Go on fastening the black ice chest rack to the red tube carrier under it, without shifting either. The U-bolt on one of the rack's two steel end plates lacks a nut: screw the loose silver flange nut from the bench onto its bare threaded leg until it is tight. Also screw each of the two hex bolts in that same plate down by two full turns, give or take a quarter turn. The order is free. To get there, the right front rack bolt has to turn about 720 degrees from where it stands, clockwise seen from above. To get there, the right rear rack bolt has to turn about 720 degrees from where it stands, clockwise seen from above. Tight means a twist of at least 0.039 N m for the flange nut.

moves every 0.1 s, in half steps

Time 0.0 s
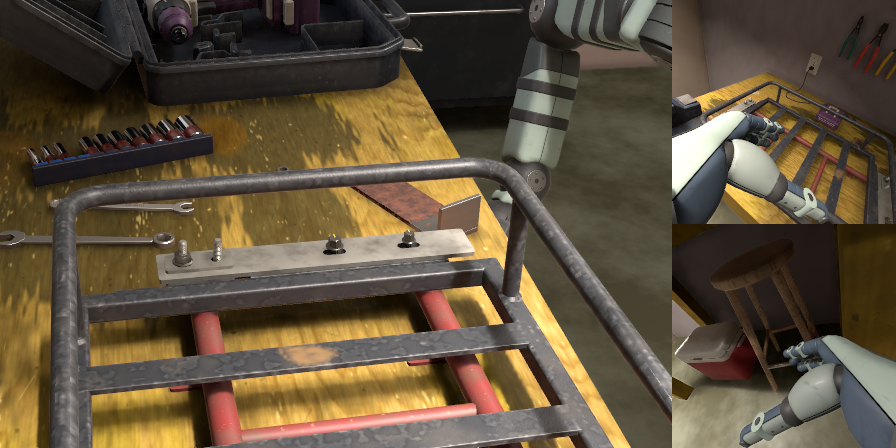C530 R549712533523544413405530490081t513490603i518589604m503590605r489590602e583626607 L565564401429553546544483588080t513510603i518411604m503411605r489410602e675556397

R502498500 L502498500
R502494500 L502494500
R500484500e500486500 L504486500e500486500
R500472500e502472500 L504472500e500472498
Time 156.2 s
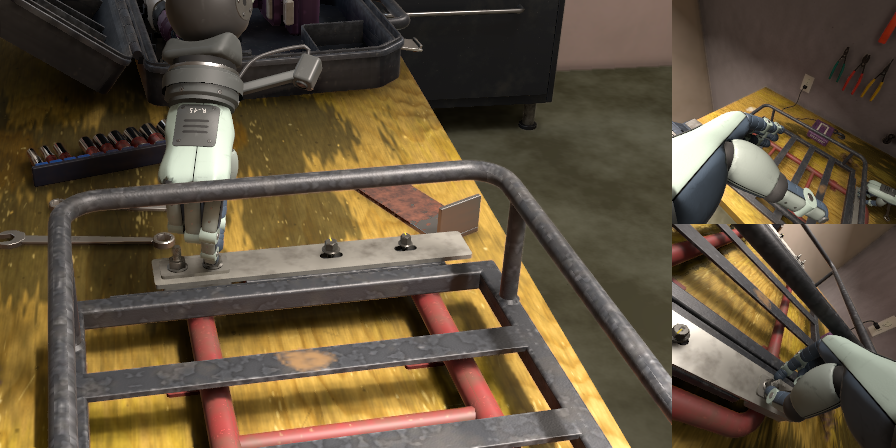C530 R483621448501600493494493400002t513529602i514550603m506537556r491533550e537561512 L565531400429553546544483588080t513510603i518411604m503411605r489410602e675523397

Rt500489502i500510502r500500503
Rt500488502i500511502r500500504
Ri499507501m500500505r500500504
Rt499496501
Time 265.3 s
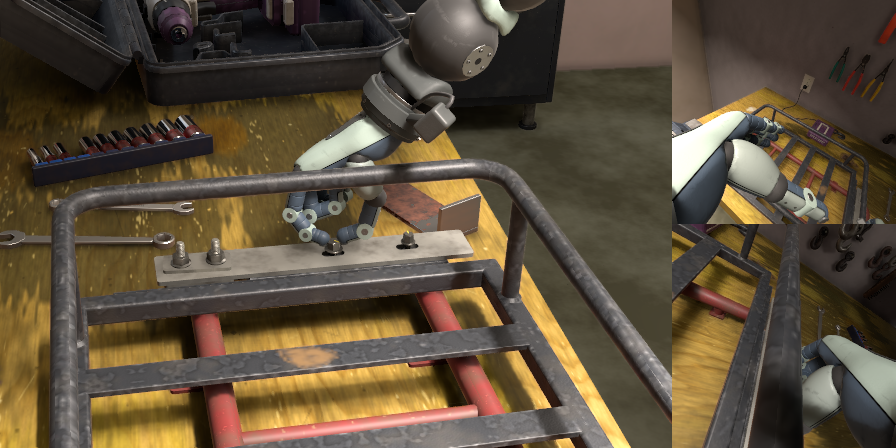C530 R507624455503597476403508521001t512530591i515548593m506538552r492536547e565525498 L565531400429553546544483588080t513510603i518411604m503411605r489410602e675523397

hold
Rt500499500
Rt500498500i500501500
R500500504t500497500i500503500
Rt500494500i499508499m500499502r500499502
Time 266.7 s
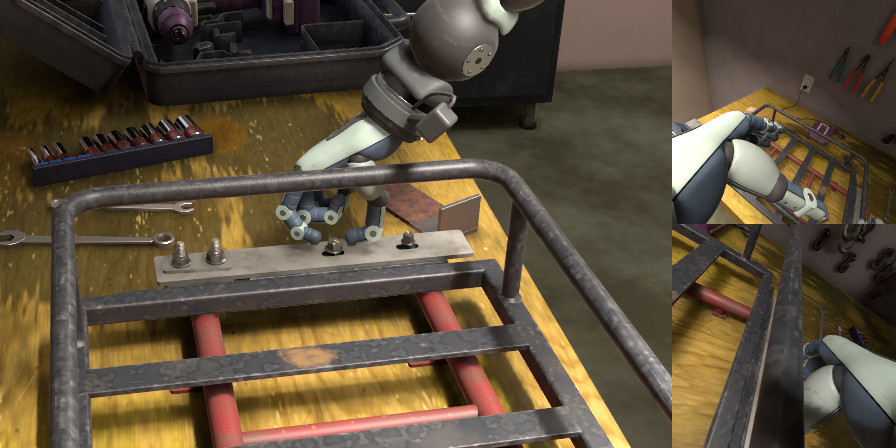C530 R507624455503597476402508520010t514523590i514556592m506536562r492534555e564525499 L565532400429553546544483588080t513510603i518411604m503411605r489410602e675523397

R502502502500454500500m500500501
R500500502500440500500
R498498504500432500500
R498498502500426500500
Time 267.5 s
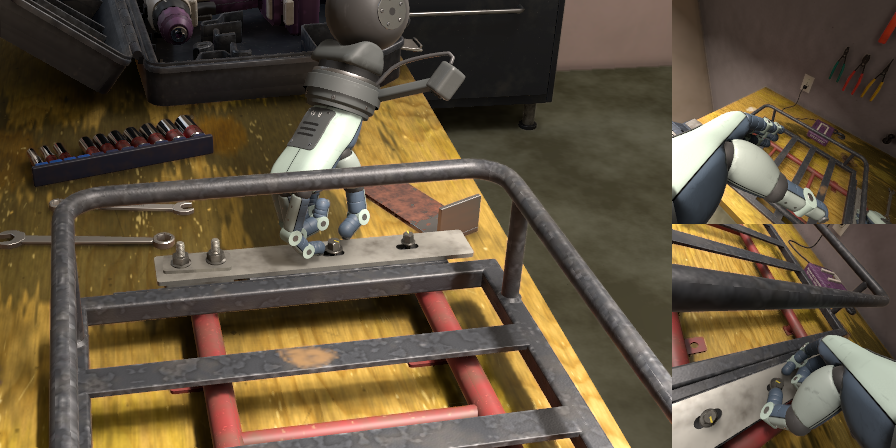C530 R507624455522597490427509432010t514523590i514556592m506536563r492534555e550528514 L565531400429553546544483588080t513510603i518411604m503411605r489410602e675523397

R502498500498432500500
R502500500498440500500
R502500500500454500500
R502498500500470500500
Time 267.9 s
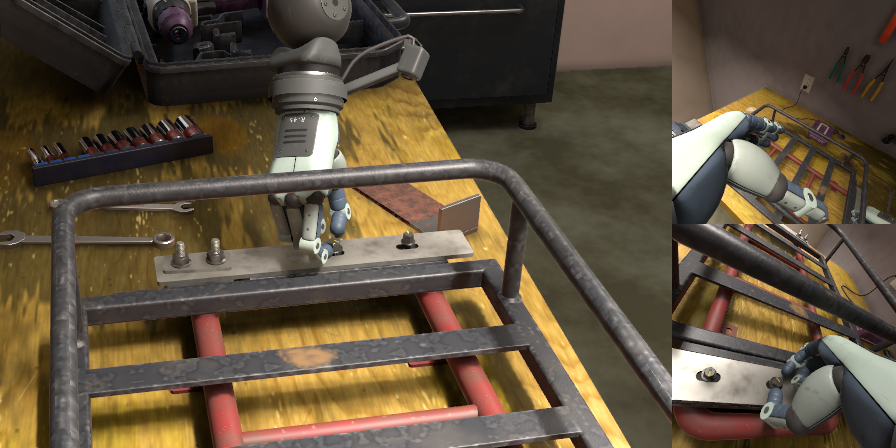C530 R507624455524597501468508406010t514523590i514556592m506536563r492534555e545536515 L565531400429553546544483588080t513510603i518411604m503411605r489410602e675523397

R502498500500484500500
R502498502
hold
hold
Rt500501500i500498500
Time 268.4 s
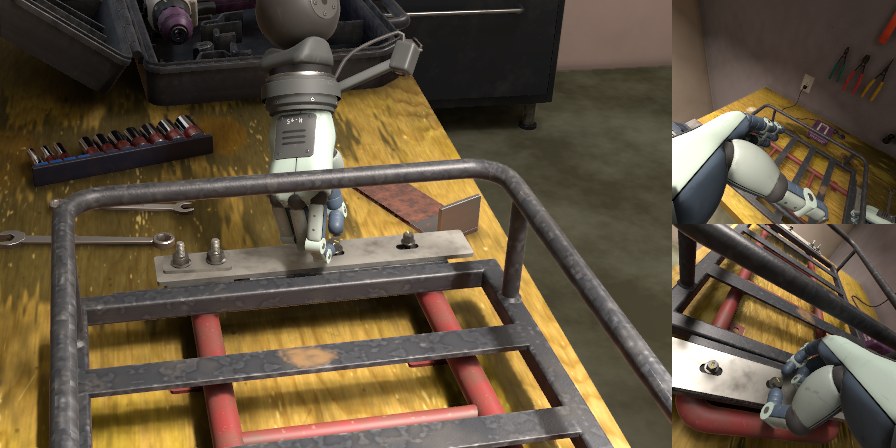C530 R507624455524597503478509403010t514523590i514556592m506536563r492534555e544537515 L565531400429553546544483588080t513510603i518411604m503411605r489410602e675523397

Rt501505500i501495500
hold
Ri500495500
Ri500495500
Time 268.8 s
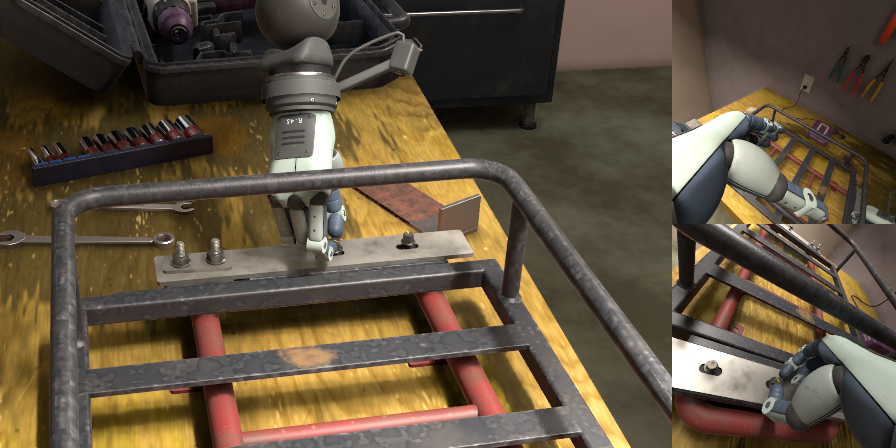C530 R507624455524597503478509403003t515528590i515550592m506536563r492534555e544537515 L565531400429553546544483588080t513510603i518411604m503411605r489410602e675523397

Rt500501500i501495500
Rt500501500i501495500
Rt500501499i501496498
R504500502t500503498m500500499r500500499
Rt500504498i500495497m500500498
Rt501505498i501494497r500500498
Rm500500498
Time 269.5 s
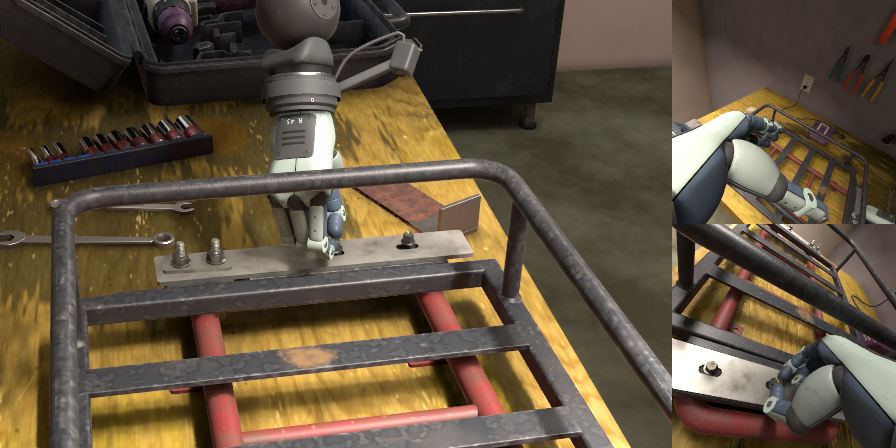C530 R507624455524597503478509403001t514528590i516548592m506536561r492534554e544537515 L565532400429553546544483588080t513510603i518411604m503411605r489410602e675523397

Rt501506498i501493497r500500498
Rt501507497i501492496m500500498
hold
Rt501508496i502491495
hold
Rt501509496i502490494m500500499r500501499
Rt501510495
Rt501511495i502489493
hold
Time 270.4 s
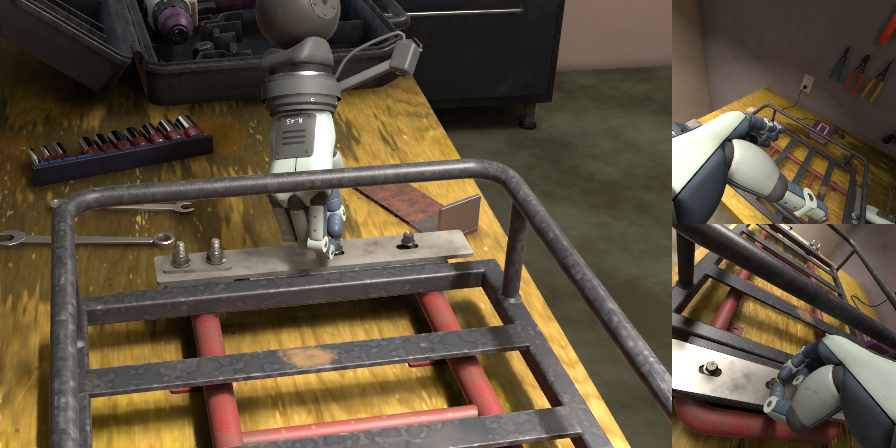C530 R507624455524597503478509403001t514528590i515547592m506536558r492535551e544537515 L565531400429553546544483588080t513510603i518411604m503411605r489410602e675523397

Rt502512494i503488492r500500499
hold
Rt502513493i503486491m500501499
hold
R502500502500502500500t502514492
R502500504500514500500t502515492i503485490m500500499
R504500504500530500500
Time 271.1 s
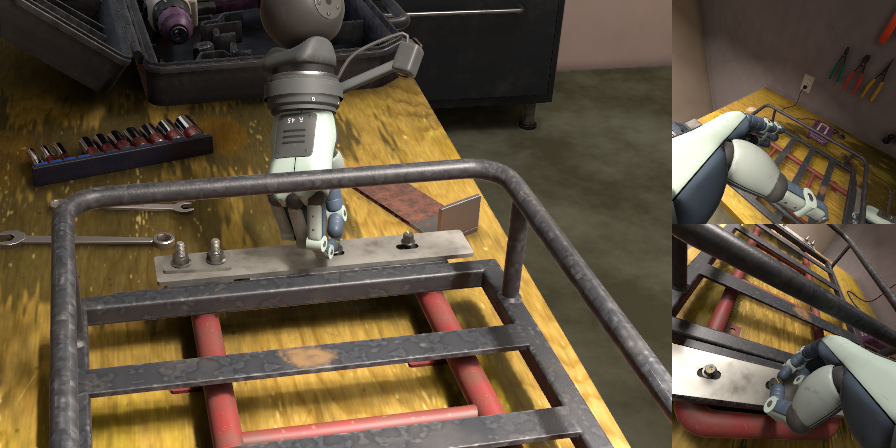C530 R507624455525597501471509405001t514529590i516548592m506537557r492535551e544536516 L565531400429553546544483588080t513510603i518411604m503411605r489410602e675523397

R504500504500538500500t503516491i503484489r500500499
R504500504500538500500
R504500504500538500500t504517491i503483488m500500499
R504500502500538500500t505517490i504482487
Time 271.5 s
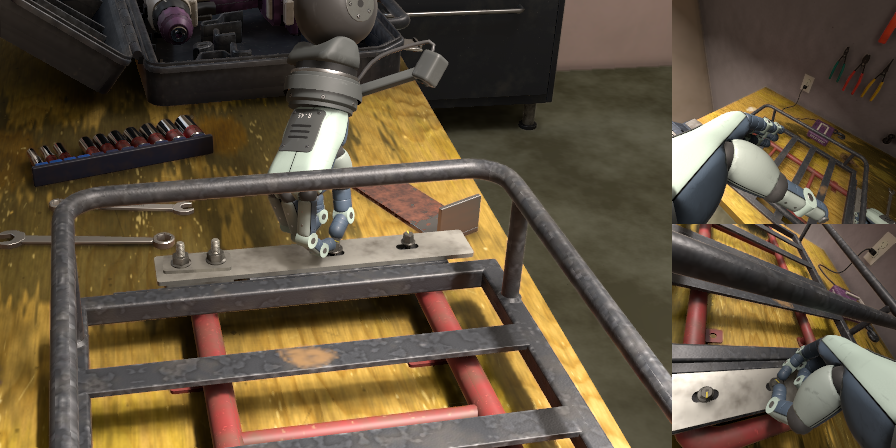C530 R507624455524597494445509417000t512529590i516547592m506537556r492535550e548531515 L565532400429553546544483588080t513510603i518411604m503411605r489410602e675523397

R504500502500538500500
R504500504500538502500
R504500504500538500500t507518489i505481485r500501499
R504500504500540500500
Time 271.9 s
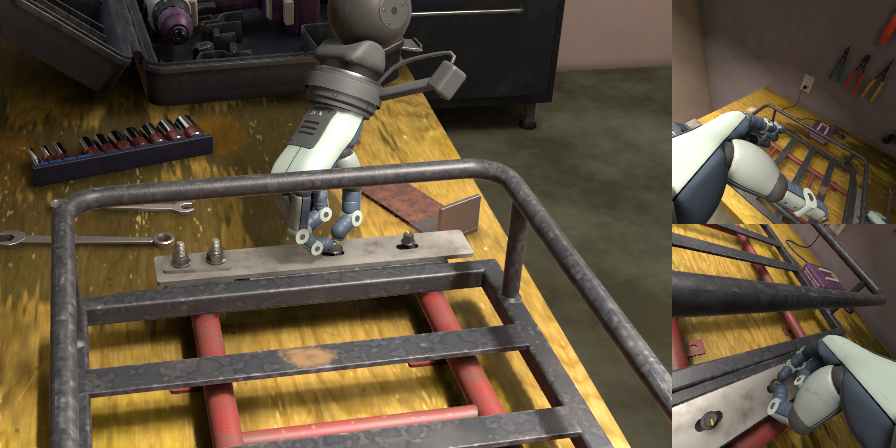C530 R507624455521597487424508436000t511530590i515548593m506537555r492535549e552527514 L565532400429553546544483588080t513510603i518411604m503411605r489410602e675523397

R504500504500540500500t508519488i505480484m500500499
R504500504502540500500
R504500504502540500500t508520487i505479483
R504500504500540500500
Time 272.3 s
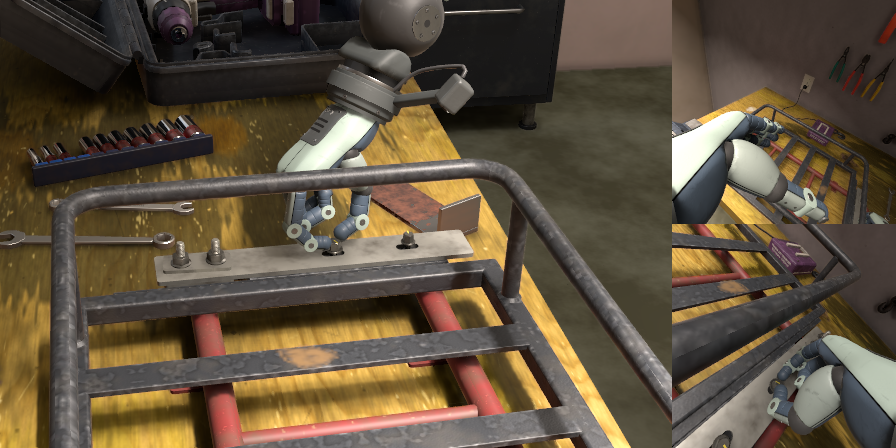C530 R507624455516597482408508461000t511530590i516548593m506537554r492536549e556524510 L565532400429553546544483588080t513510603i518411604m503411605r489410602e675523397

R504500504500540500500t508521486i505478482r500500499
R504500502500540500500
R506502502500540500500t509522485i506477480m500501499
R506502502500538500500
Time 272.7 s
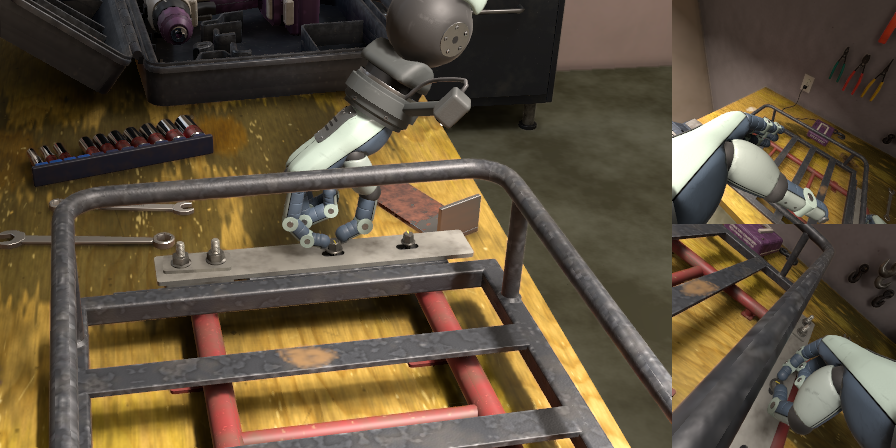C530 R507624455511597479401508486000t511530590i516548593m506537554r492536548e560524505 L565531400429553546544483588080t513510603i518411604m503411605r489410602e675523397

R506502502500538498500t509523484i506477479
R506502502500540498500
R506502502500536500500t509524482i506476478m500500499r500500499
R506502502500530500500
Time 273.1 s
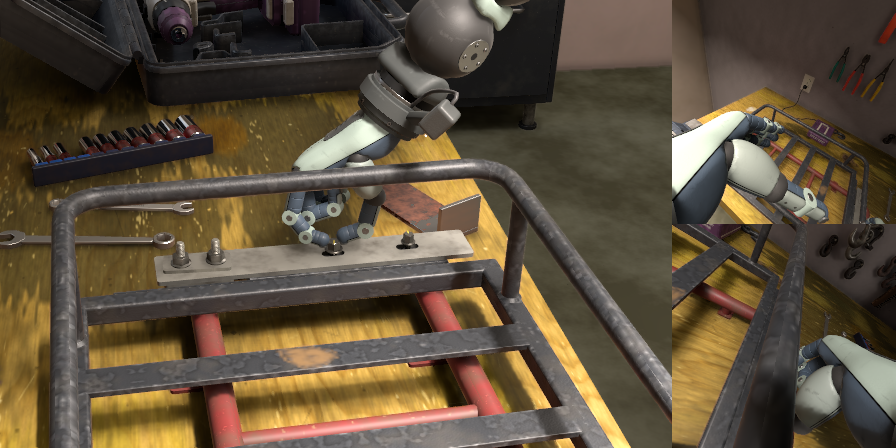C530 R507624455505597476401508513000t511530590i516548593m506538553r492536548e563525500 L565532400429553546544483588080t513510603i518411604m503411605r489410602e675523397

R506502502500520498500
hold
hold
R502498502500500500500
hold
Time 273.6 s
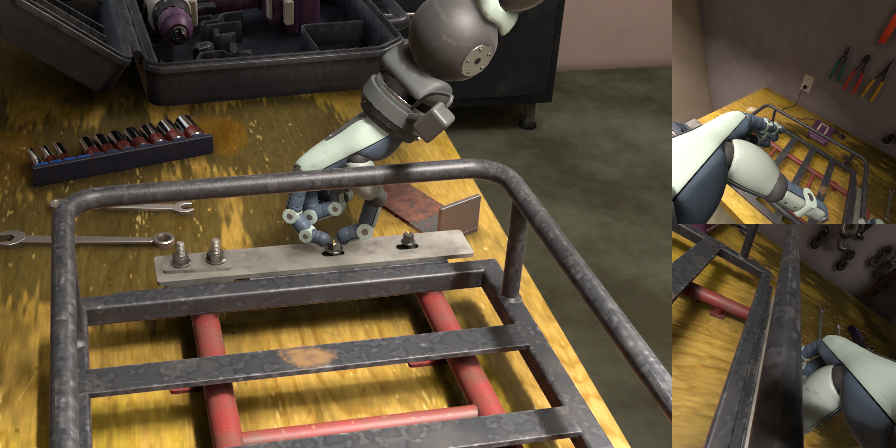C530 R507624455503597476403508521000t512530590i516548593m506538553r492536547e564525498 L565532400429553546544483588080t513510603i518411604m503411605r489410602e675523397

hold
hold
R502498502500500500500
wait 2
Rt510524482i506476478
hold
Rt506513492i503486490
Rt499500500i500499500
Rt500499500i500501500
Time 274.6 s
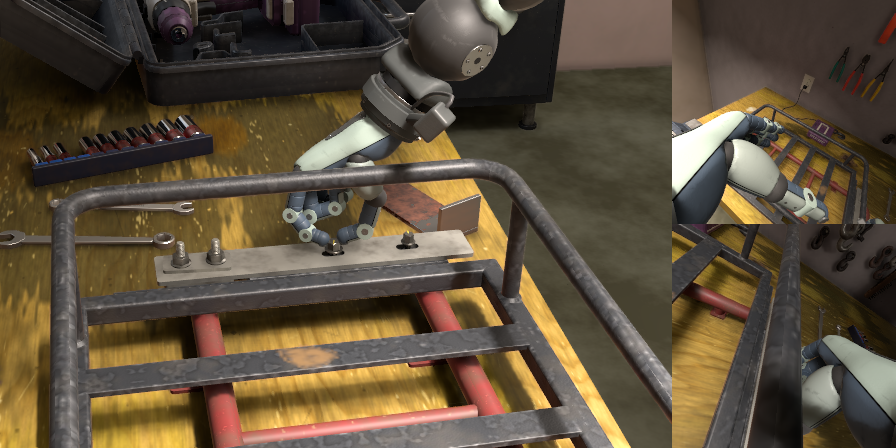C530 R507624455503597476403508521001t512530590i515548593m506538553r492536547e564525498 L565531400429553546544483588080t513510603i518411604m503411605r489410602e675523397

hold
Rt500498500i500502500
Rt500498500
Rt500495500i500505499
Rt501494500i499507499m500499504r500499504
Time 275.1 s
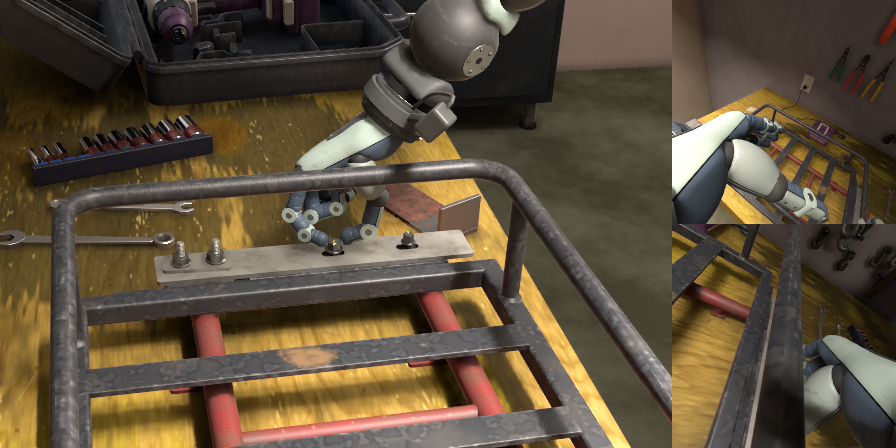C530 R507624455503597476403508521003t512528590i515550593m506538553r492536547e564525498 L565531400429553546544483588080t513510603i518411604m503411605r489410602e675523397

Rt502496500i499505499m500500505r500498505
Rm500500505r500498506
Rt502500500m499500505r500499505
Rm499499504
